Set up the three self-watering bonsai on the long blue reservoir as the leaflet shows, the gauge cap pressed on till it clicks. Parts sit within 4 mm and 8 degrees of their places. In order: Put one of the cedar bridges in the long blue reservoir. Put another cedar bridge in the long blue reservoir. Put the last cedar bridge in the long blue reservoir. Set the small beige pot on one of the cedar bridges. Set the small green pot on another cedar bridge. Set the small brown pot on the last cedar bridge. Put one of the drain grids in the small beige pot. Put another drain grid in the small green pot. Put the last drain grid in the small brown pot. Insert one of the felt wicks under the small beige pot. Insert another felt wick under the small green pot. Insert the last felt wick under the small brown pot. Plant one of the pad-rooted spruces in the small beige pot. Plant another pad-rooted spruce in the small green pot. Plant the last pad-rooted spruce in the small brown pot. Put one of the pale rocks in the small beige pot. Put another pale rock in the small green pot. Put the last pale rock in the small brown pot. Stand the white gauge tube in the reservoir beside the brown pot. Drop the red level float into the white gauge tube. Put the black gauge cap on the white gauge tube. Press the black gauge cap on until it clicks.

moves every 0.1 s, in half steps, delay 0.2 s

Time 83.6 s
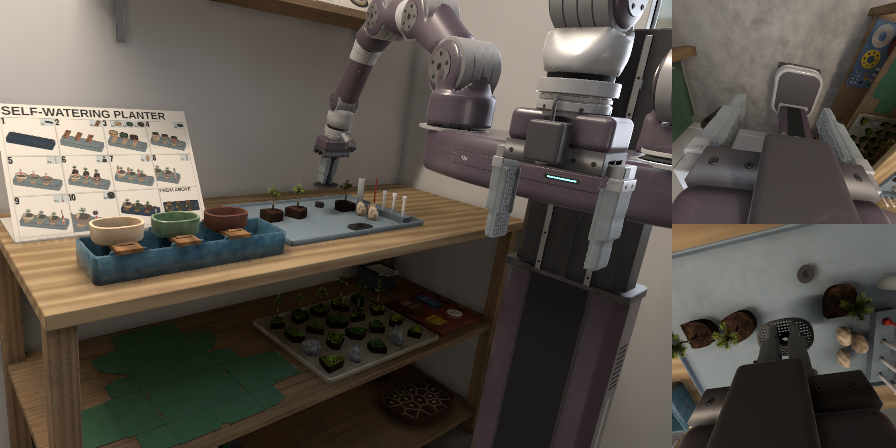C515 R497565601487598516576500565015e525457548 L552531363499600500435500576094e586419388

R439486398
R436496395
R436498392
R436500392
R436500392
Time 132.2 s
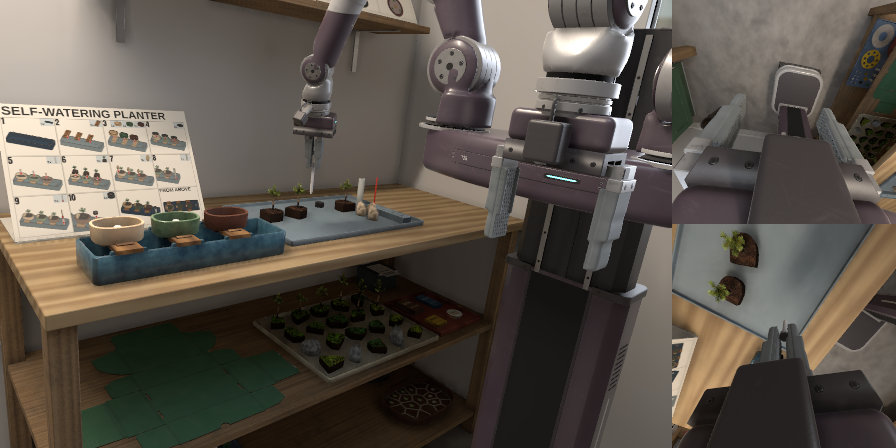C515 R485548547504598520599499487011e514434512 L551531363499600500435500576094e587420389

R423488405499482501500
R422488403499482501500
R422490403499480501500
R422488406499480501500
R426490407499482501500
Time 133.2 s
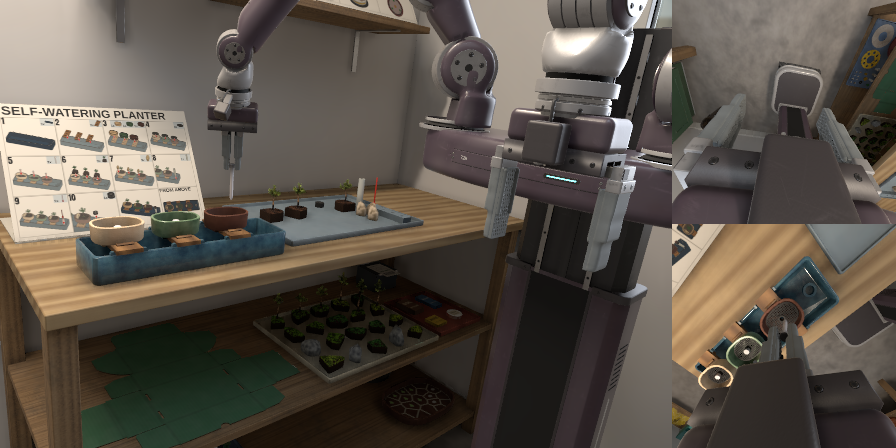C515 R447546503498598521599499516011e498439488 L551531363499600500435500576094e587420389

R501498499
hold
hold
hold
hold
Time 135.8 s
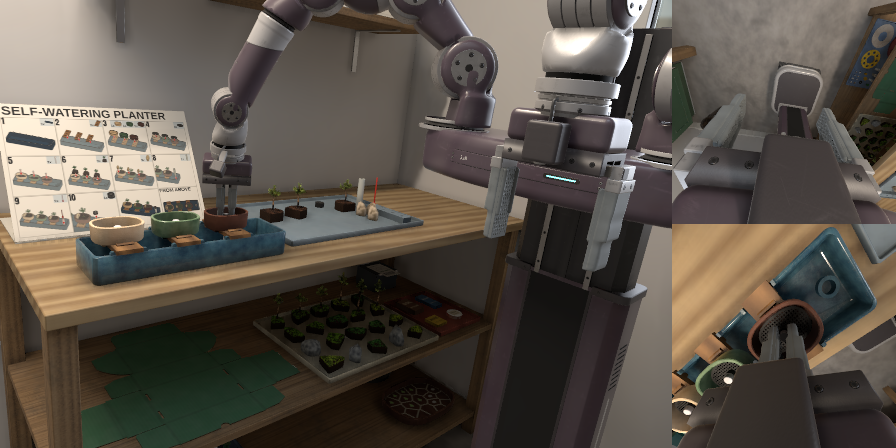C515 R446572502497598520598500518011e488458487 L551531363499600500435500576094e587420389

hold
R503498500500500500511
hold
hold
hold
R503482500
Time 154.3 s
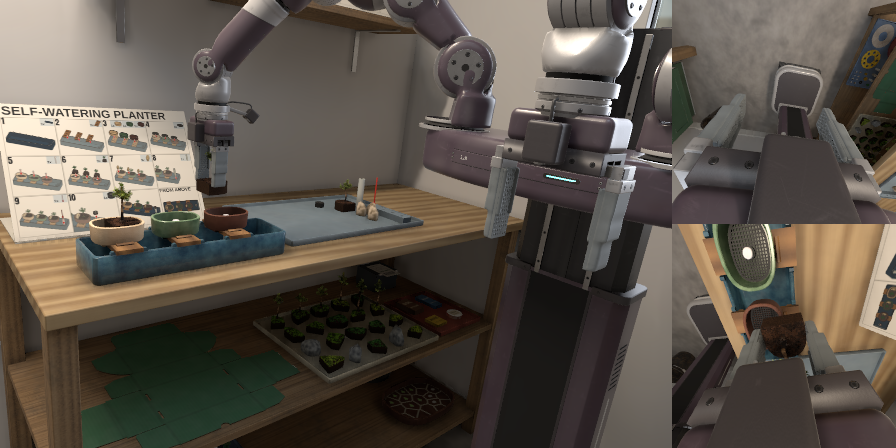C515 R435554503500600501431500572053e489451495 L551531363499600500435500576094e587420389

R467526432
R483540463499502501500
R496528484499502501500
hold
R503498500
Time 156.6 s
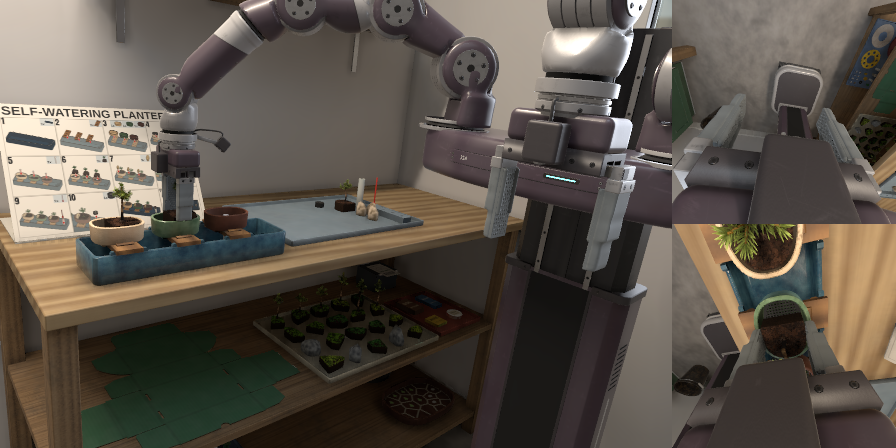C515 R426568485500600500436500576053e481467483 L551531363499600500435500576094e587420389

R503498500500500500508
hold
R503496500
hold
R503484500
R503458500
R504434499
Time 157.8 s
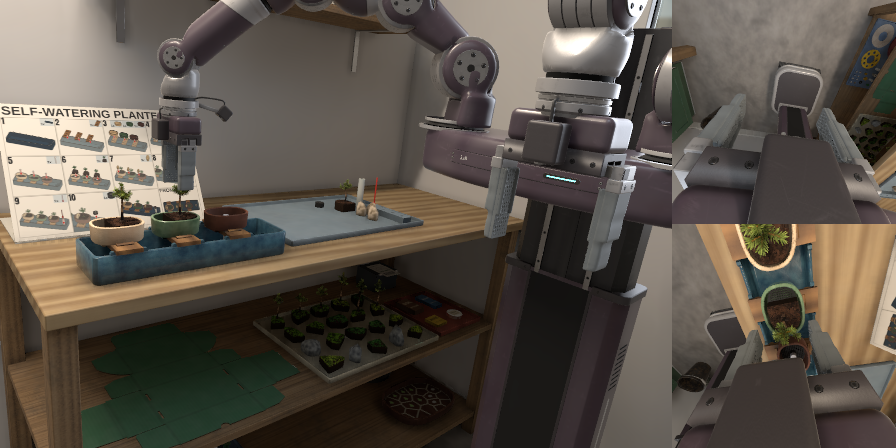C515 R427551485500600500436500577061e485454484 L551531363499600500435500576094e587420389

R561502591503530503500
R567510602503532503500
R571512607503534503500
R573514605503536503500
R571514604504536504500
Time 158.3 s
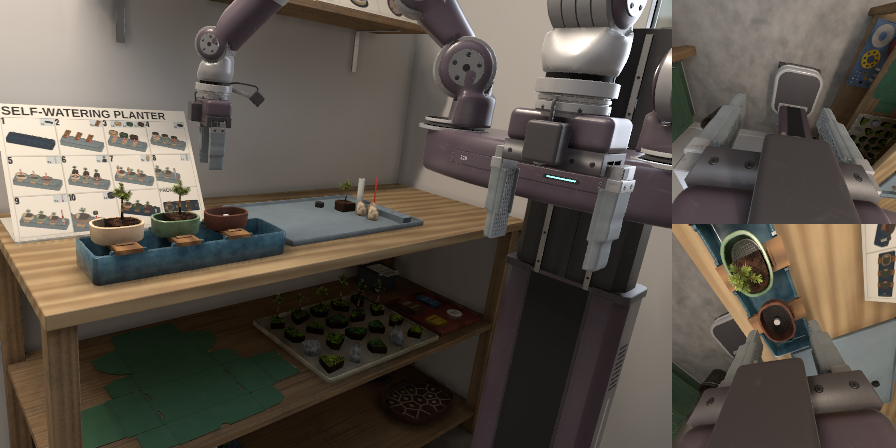C515 R439545505498600502455497589061e494443494 L551531363499600500435500576094e587420389

R570514605504534504500e526488558 Le501500501
R570512605504534504500
R571512607504536504500
R571514607503536503500
R571512607503534506500
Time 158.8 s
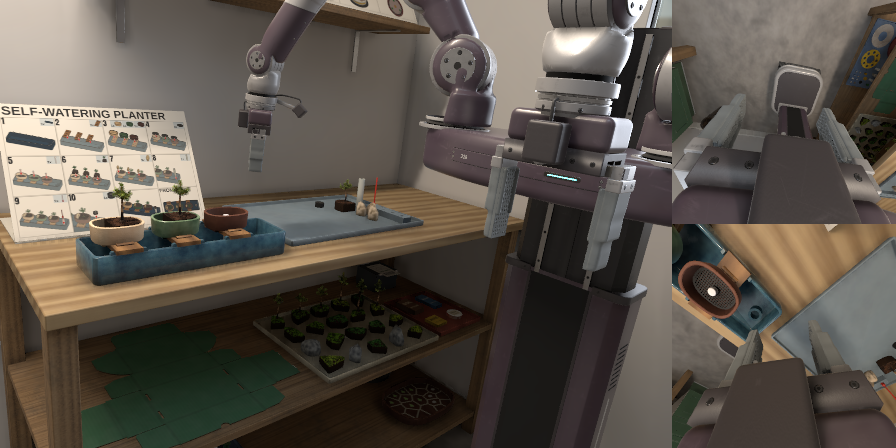C515 R458549534495600505487494599061e502439510 L551531363499600500435500576094e587421389

R568512607503534506500
R570514608503534506500
R570514608503534506500
R568512607503536506500
R568512607503536506500
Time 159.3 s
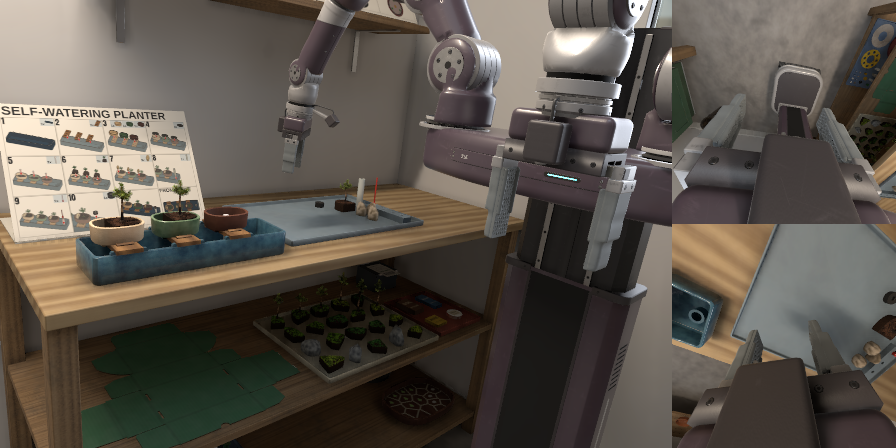C515 R477553564492599509520493598061e513442527 L551531363499600500435500576094e587421389

R570514608503534506500
R570514608501534507500
R570512608501536507500
R568514607501536507500
R570514605501534507500
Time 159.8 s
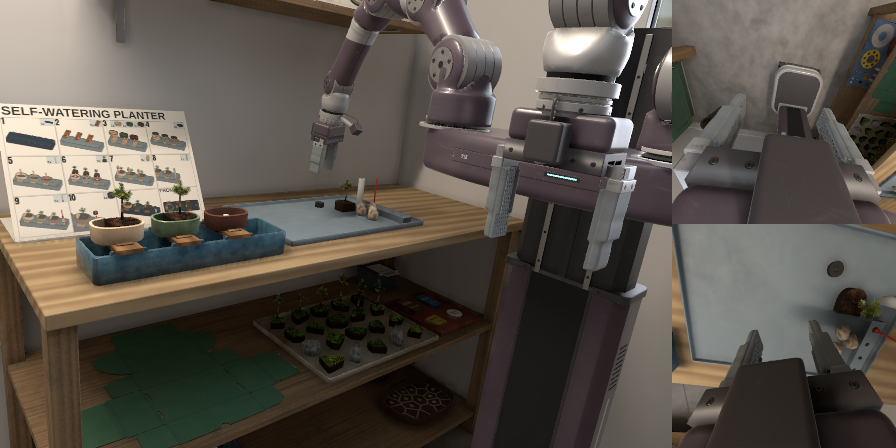C515 R498558596489599512554496584061e527453545 L551531363499600500435500576094e587421389

R561512594501530507500
R546508573503524506500
R531504546503514503500
hold
R503500503
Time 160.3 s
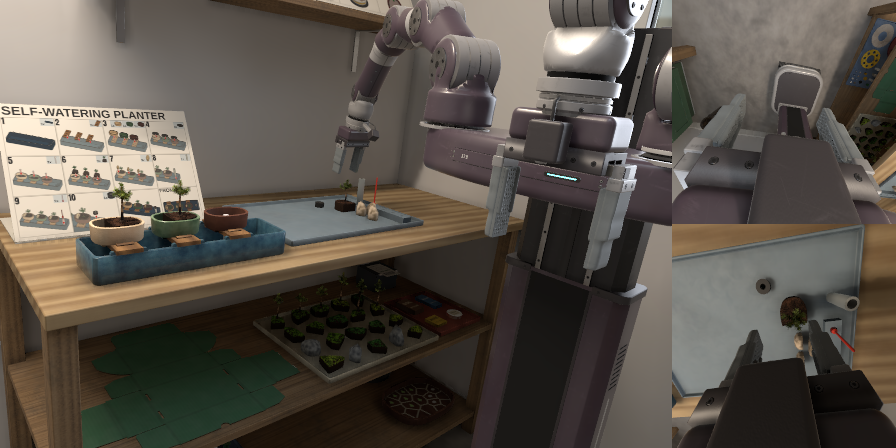C515 R514561620486598515575500566061e536465555 L552531363499600500435500576094e587421389

hold
hold
R500498497500502500500
R500500497
R501508496
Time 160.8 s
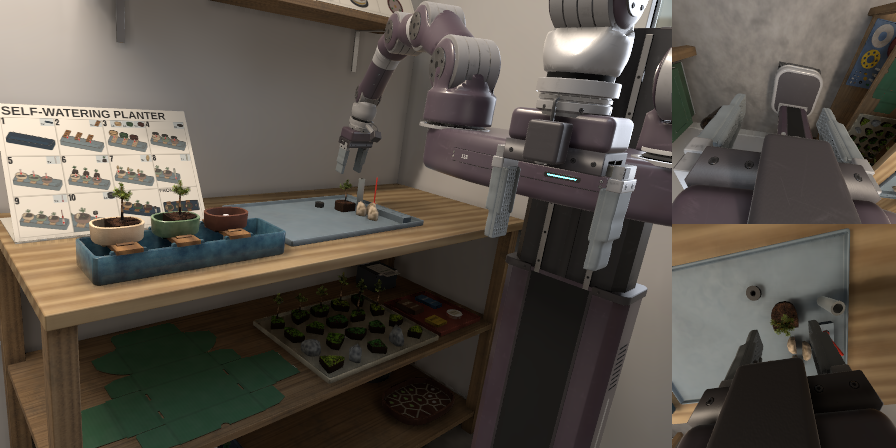C515 R515561621487598516576500565061e537466556 L551531363499600500435500576094e587421389

R501522493500502500500
R500538494
R500550497
R501556499
R501556499
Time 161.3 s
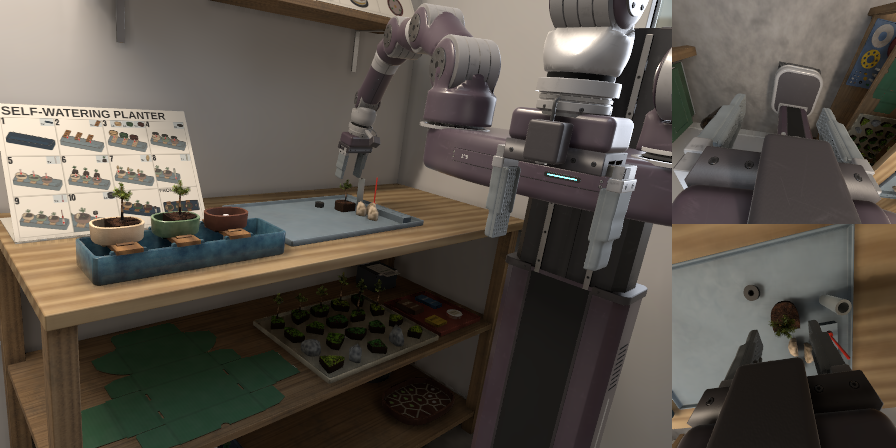C515 R515566620487598516577500564061e536469556 L552531363499600500435500576094e587421389

R500556500
R500552497
R500536497
R501518499
hold
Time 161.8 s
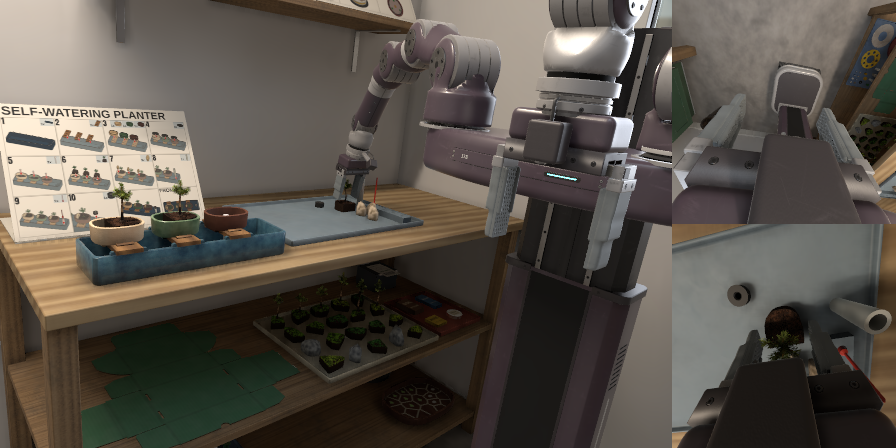C515 R515582621487598515577500564061e536483558 L552531363499600500435500576094e587421389

R500500497
hold
R500498497500500500497
hold
hold
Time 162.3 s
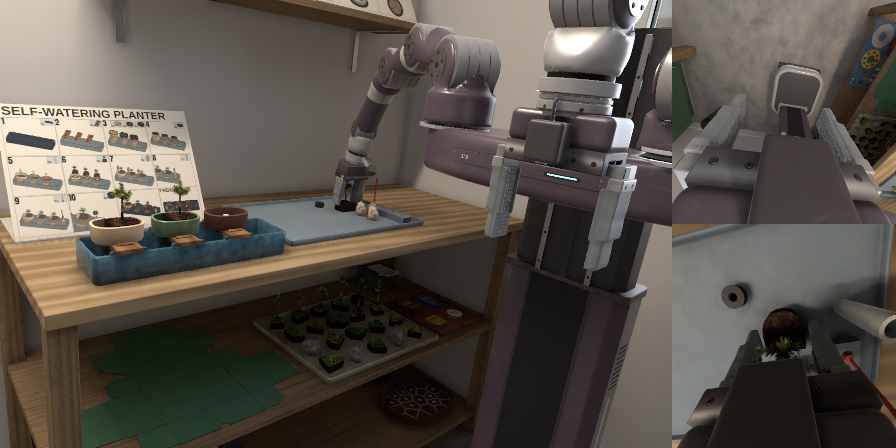C515 R515585621487598516577500564061e536486558 L552531363499600500435500576094e587421389

R501496499501500501497
hold
R501498499500500500497
hold
R500498497500500500497
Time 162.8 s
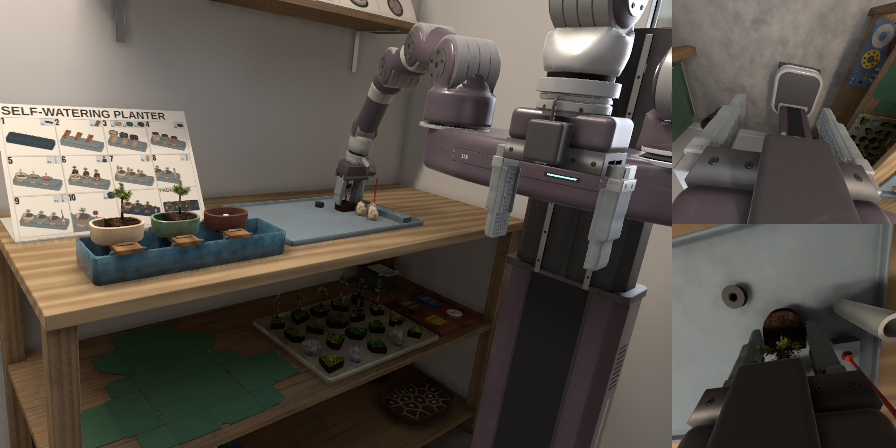C515 R515585621486598516577500564053e536485558 L552531363499600500435500576094e587421389

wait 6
R499498496
hold
hold
hold
R500476497
R496456493500502500500
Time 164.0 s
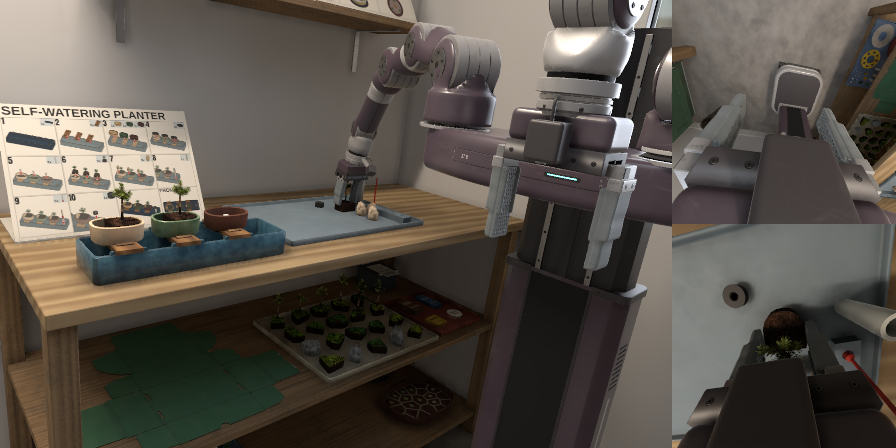C515 R515585620486598516577500564053e536485558 L552531363499600500435500576094e587421389

R485456473499510499500
R472468446497520500500
R458472420497530500500
R446474399496536499500
R440474391494540497500
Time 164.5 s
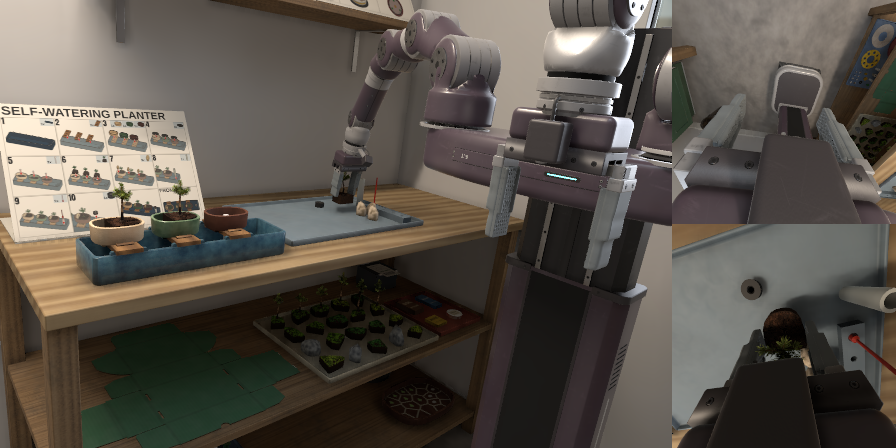C515 R511577615488598516582501558053e533474556 L552531363499600500435500576094e587421389

R440474388494542497500
R442476389496542499500
R442476389496542499500
R442476389496542499500
R440476388497542500500
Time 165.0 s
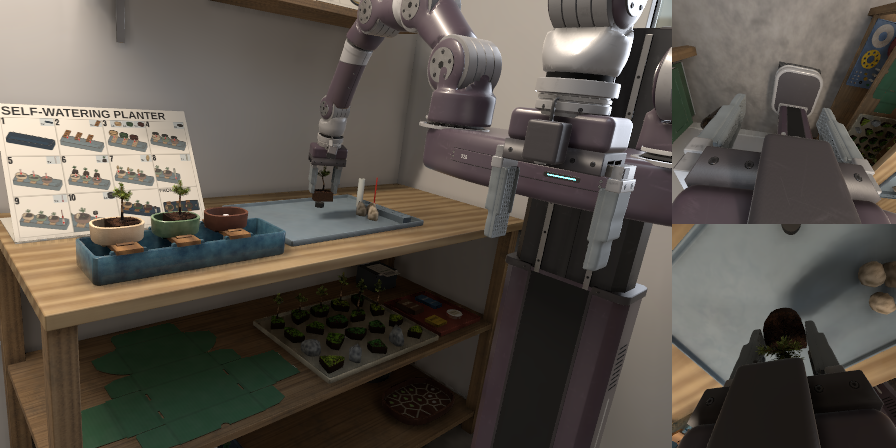C515 R495571586496599516597500524053e519457542 L551531363499600500435500576094e587421389

R439476389499542499500
R440474391499544499500
R443476391499542499500
R442476389501542499500
R440474391501542499500
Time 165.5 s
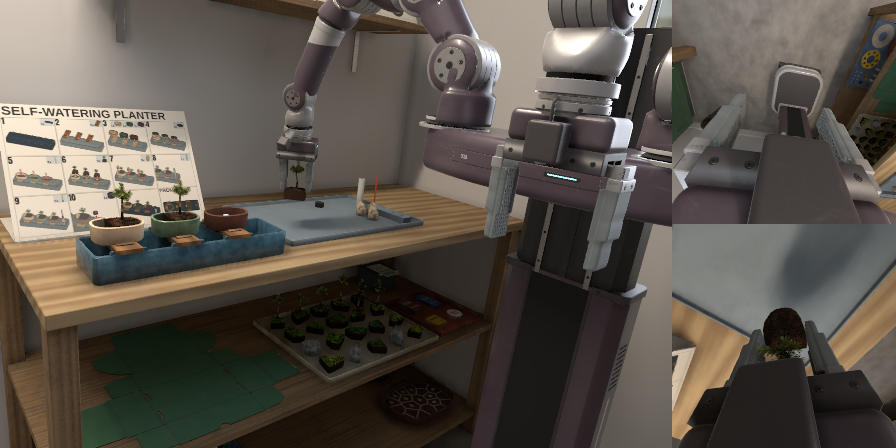C515 R478565556503599515599499483053e506450522 L551531363499600500435500576094e587421389

R440476391501542499500
R439476392501542499500
R440476391501542499500
R441476395503542500500
R447482403504538499500
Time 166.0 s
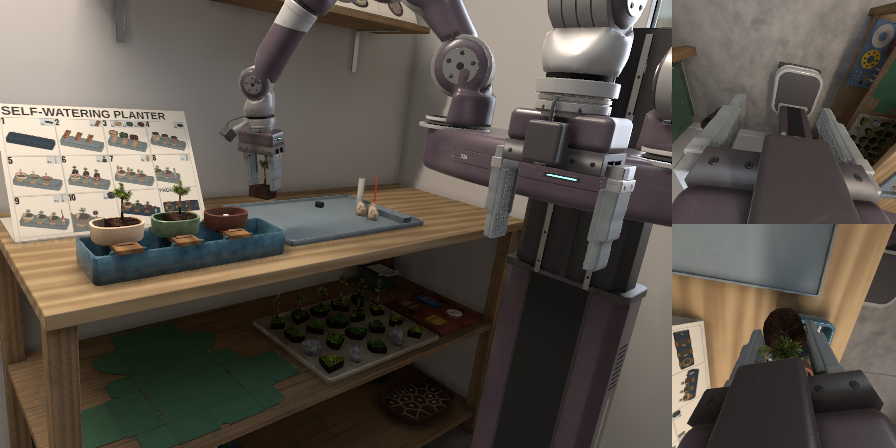C515 R461558526511598515584499446053e496448503 L551531363499600500435500576094e587421389

R461502426503528500500
R475520455501518501500
R490516479
hold
R503498500
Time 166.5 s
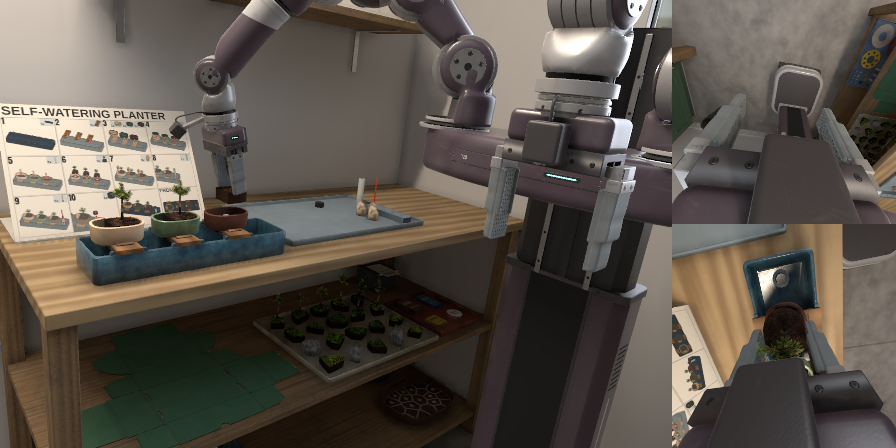C515 R448558504517598514564500423053e489453490 L551531363499600500435500576094e587421389

hold
R501498499
hold
R503498500
hold
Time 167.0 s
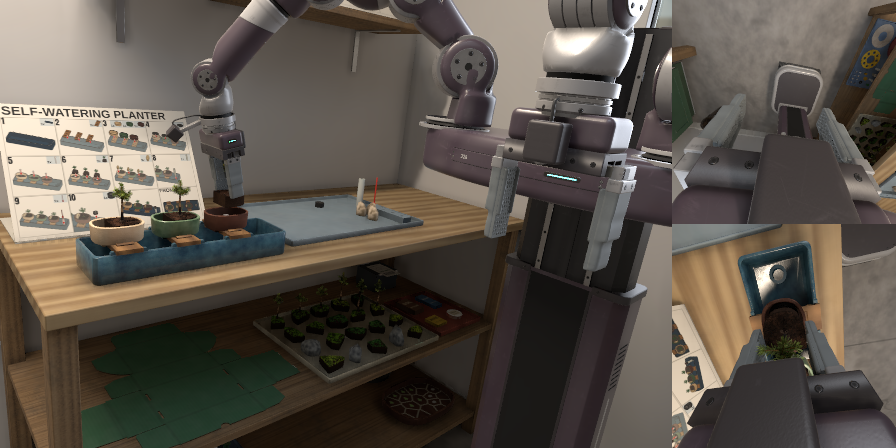C515 R448559503516598514564500423053e488454489 L551531363499600500435500576094e587421389

hold
hold
R504506504497502500500
R506514506
R506518503499502501500
R503520500
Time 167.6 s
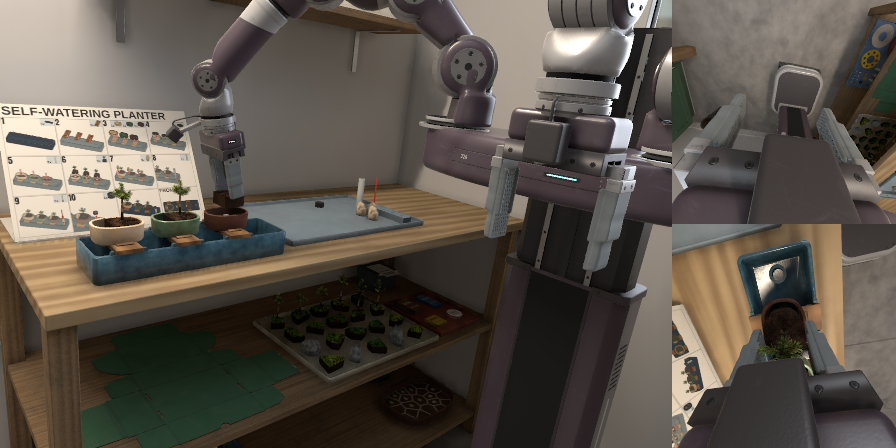C515 R448559503517598513563500423053e488455490 L551531363499600500435500576094e587421389

R501520499
R501518499
R503514500
R503510500
R503504500
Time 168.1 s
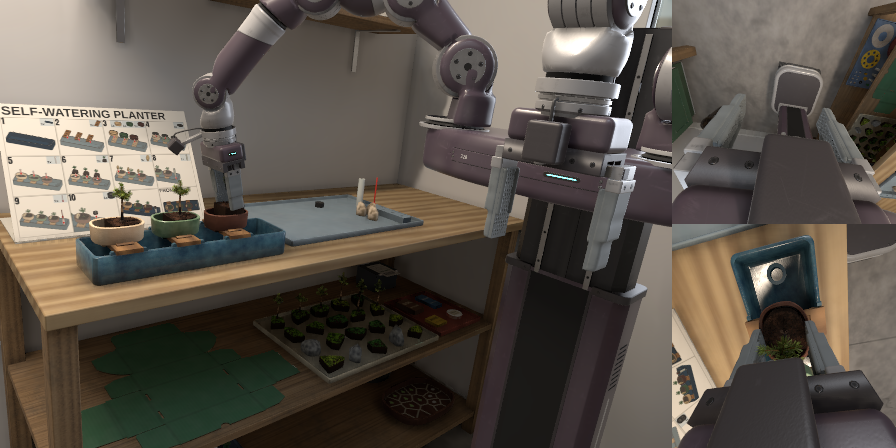C515 R448565504516598512563499422053e487459491 L551531363499600500435500576094e587421389

hold
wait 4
R506496500
hold
hold
R503498500
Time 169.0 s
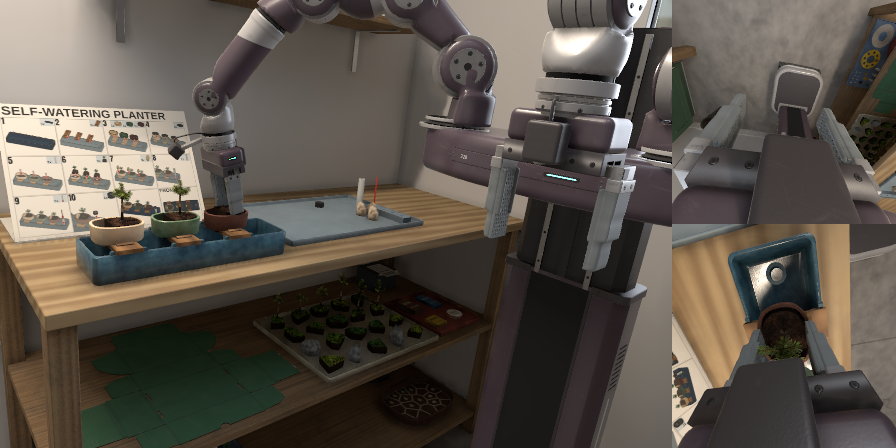C515 R448567504516598512563499422053e486460491 L551531363499600500435500576094e587421389

R503498500500500500508
hold
hold
hold
R501494499
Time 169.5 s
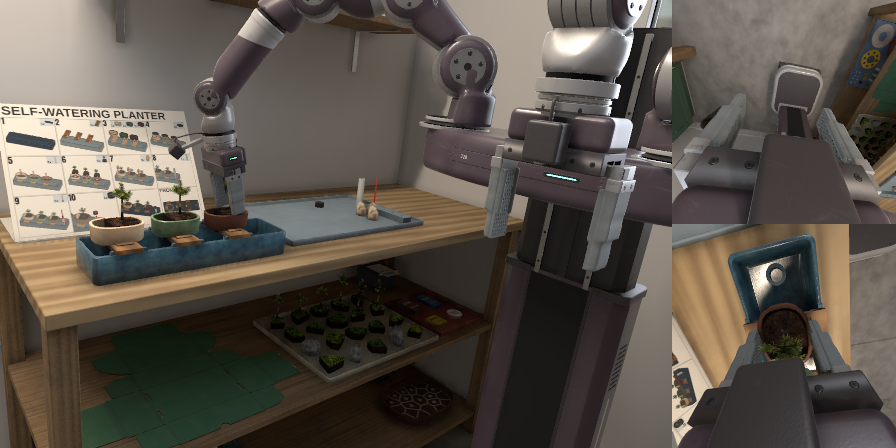C515 R449567504516598512563499422061e486460491 L551531363499600500435500576094e587421389

R501474499
R503450500
R503428500
R504416501
R513418510
R522428523500500500497
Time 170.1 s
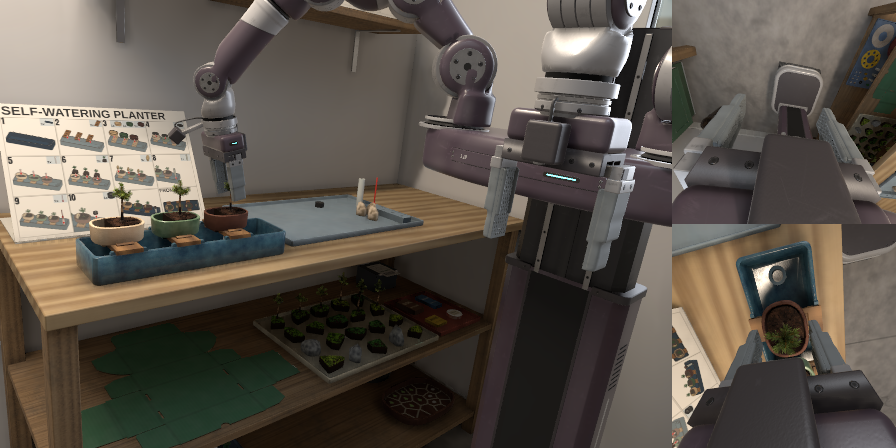C515 R448558504516598512563500422061e489453490 L551531363499600500435500576094e587421389

R539464546
R557500570500500497497
R570520583500502497500
R574526590500502500497
R576526591
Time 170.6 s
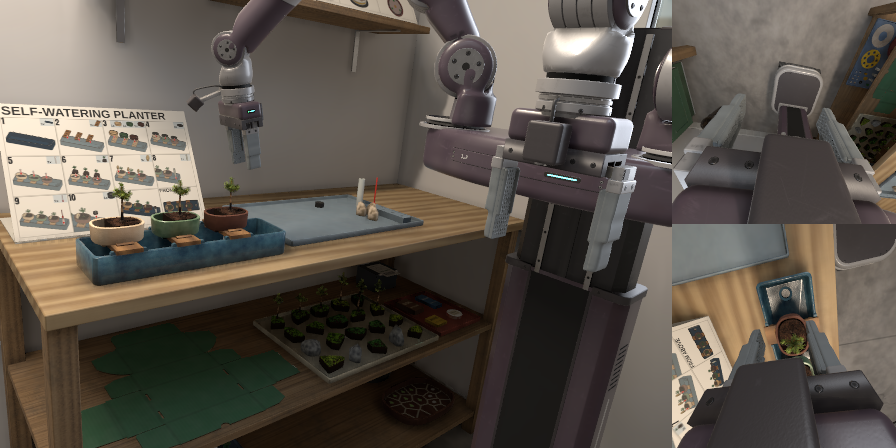C515 R458545516516598512563499422055e499441498 L551531363499600500435500576094e587421389

R578526591501500499497
R578526591
R577526590503502500497
R577526590
R576526591501500499497
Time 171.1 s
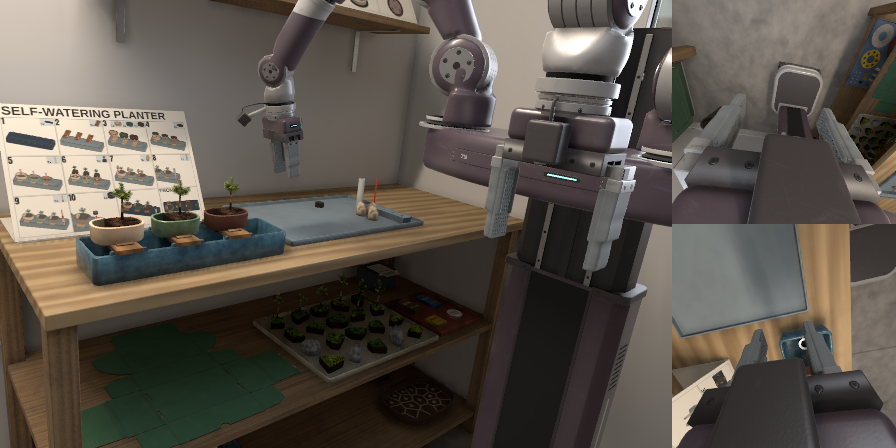C515 R477552539516598511562499421049e505441510 L551531363499600500435500576094e587421389

R577528593501500499500
R577526593503502500500
R577526593
R574526593
R574528593
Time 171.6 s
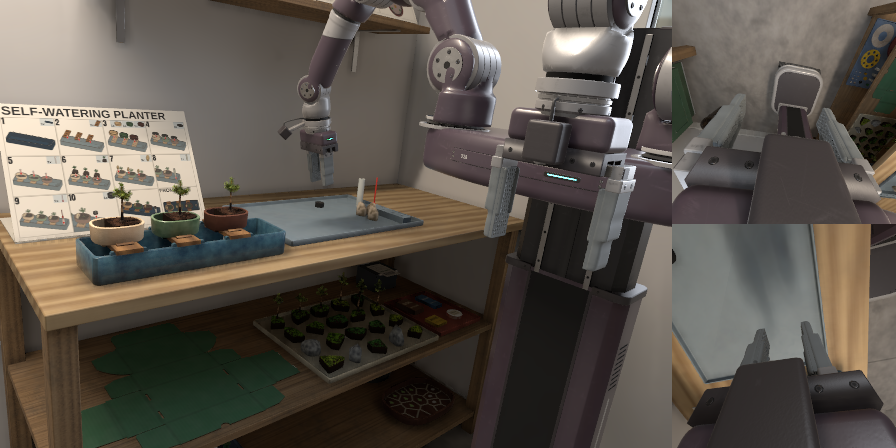C515 R498560564516598511561499420043e515446527 L551531363499600500435500576094e587421389

R576528591503502500500
R577526593
R576526594
R576526594
R573526588
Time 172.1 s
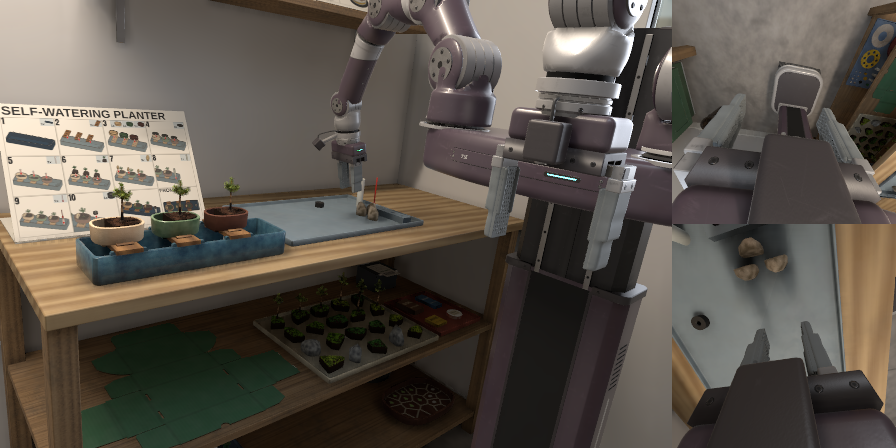C515 R518568589516598511560499420043e527456543 L551531363499600500435500576094e587421389

R559520571
R541514550501502499500
R522506526
hold
R500498500
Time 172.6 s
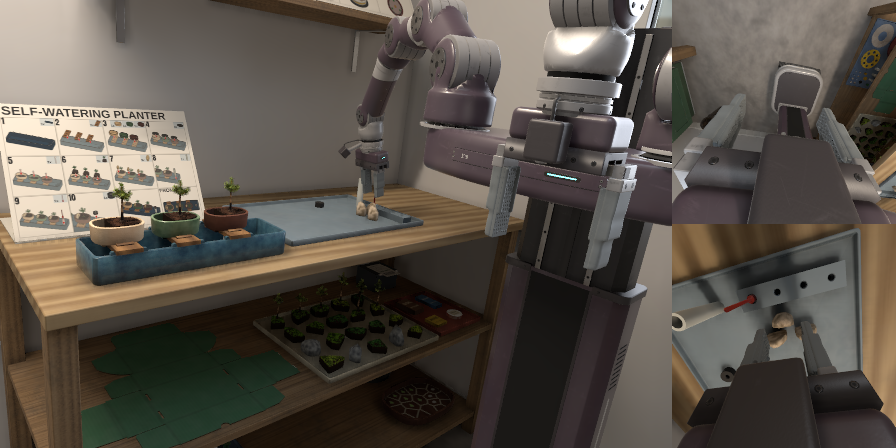C515 R535574610517598511559499419043e537469554 L552531363499600500435500576094e587421389

hold
R500500500
R499510499503500500500
R499522496
R500538497
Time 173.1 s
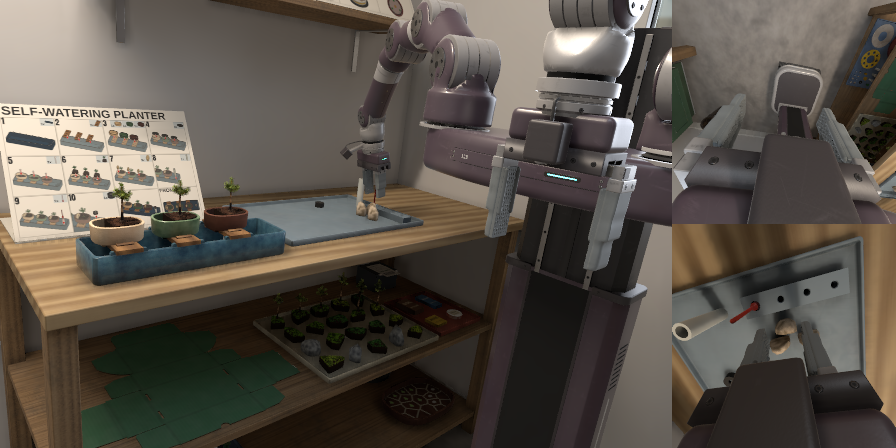C515 R536575611517598512559500419043e538471555 L551531363499600500435500576094e587421389

R500548497501500501500
R500538500
R500518500
R500506497
hold
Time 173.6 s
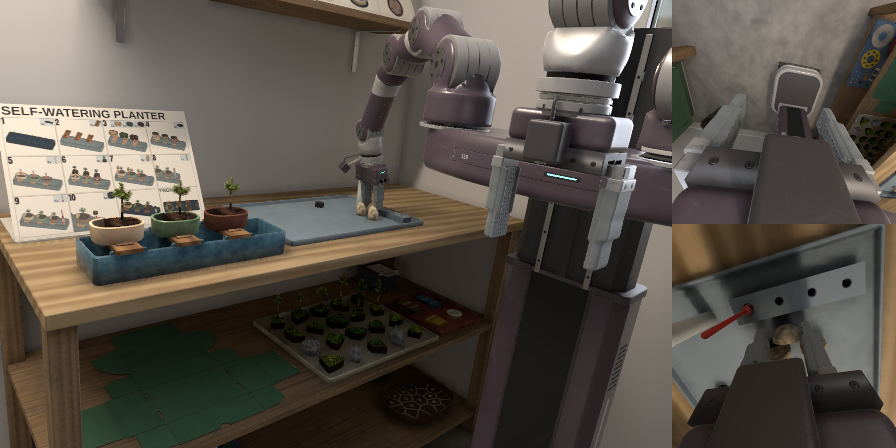C515 R536585611517598513559501419043e537479556 L551531363499600500435500576094e587421389

hold
R501496499500500500497
hold
R501498499500500500497
hold
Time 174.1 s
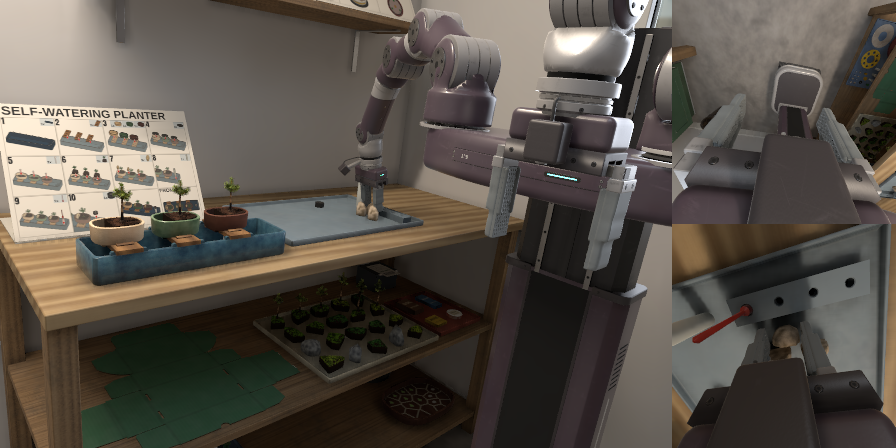C515 R536586611517598513559501419040e537479556 L552531363499600500435500576094e587421389

R500498497500500500497
hold
R501496499500500500497
hold
hold
R500498497
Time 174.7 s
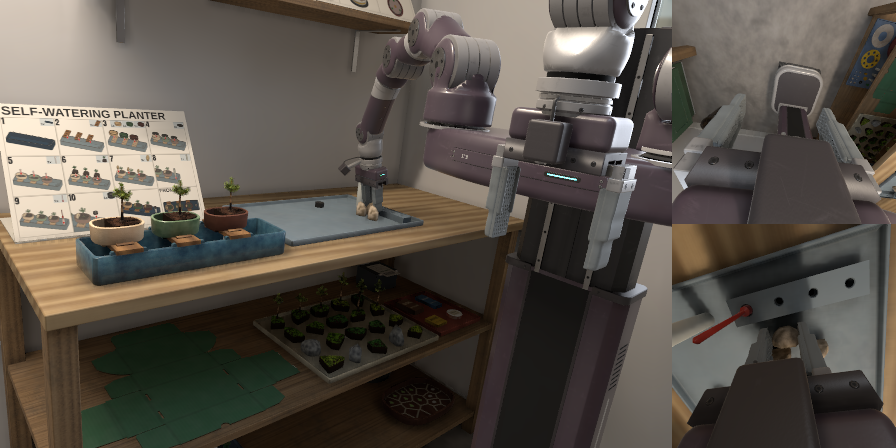C515 R536586611517598513559500419035e537479556 L551531363499600500435500576094e587421389

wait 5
R499498499
R497498497
hold
hold
hold
R501470499
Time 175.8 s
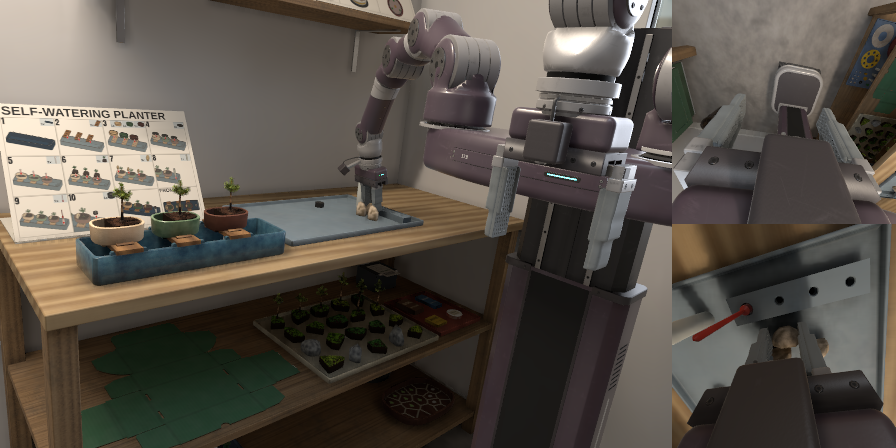C515 R535586611517598513559500419035e537479556 L551531363499600500435500576094e587421389

R501442496
R497422489500496500500
R487414476497490500500
R469422452493476499500
R454440425490462499500
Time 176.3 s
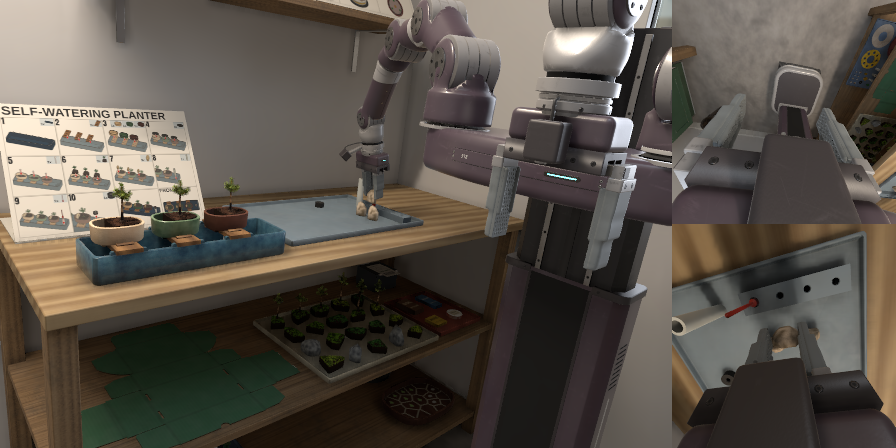C515 R535573609516598513561501421035e537470554 L552531363499600500435500576094e587421389

R441462406487452498500
R434480393486446500500
R432488388486444500500
R432488388486444500500
R433488389487442501500
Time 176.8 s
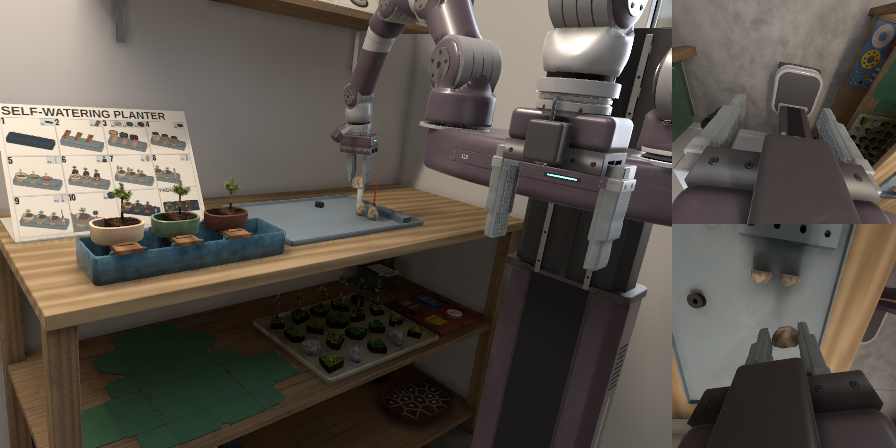C515 R520562587512599510587494452035e531451543 L551531363499600500435500576094e587421389

R432490391489442503500
R433490389487442504500
R433488389487442504500
R432488391489444503500
R432490391490444504500
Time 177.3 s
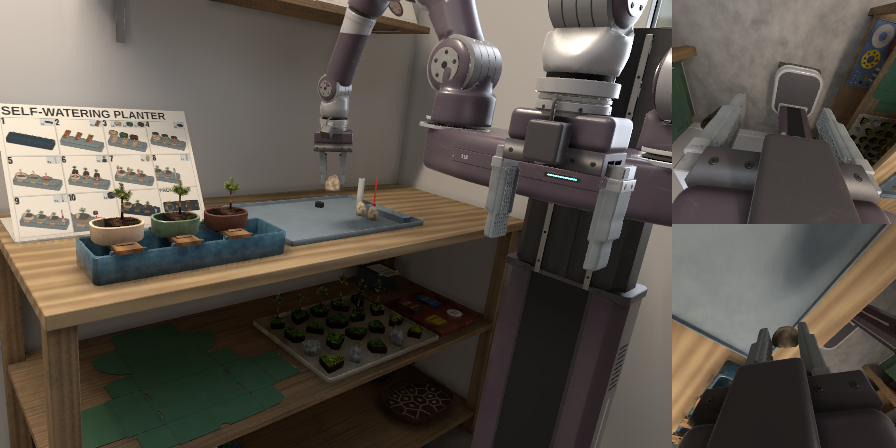C515 R500559557507600505600493505035e520442528 L551531363499600500435500576094e587421389

R433490389491442506500
R433488389491442506500
R432488391490442507500
R432488391491442508500
R432488391493442507500
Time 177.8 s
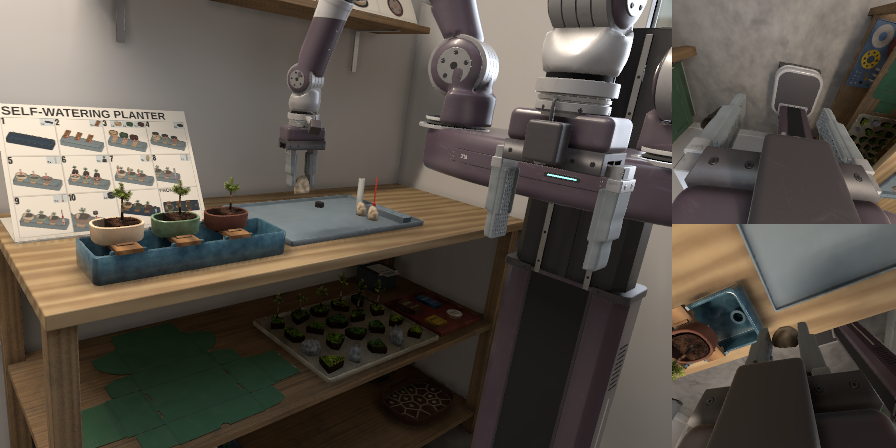C515 R479556525501600500580499560035e508437508 L551531363499600500435500576094e587421389

R432488391493442507500
R432488391493442510500
R432488391494442511500
R432486391496442510500
R433486389496442510500
